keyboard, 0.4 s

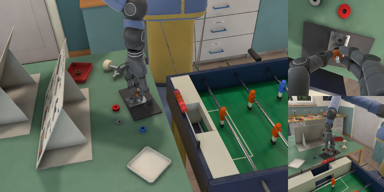R -71 758 946, -1 100 3, -52 -3 86, 12, tips 0 -18 176, 15 16 178, -15 19 178. Base. Camera 1576, -4 64 77, 100 6 0

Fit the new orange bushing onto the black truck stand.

> f8 x12
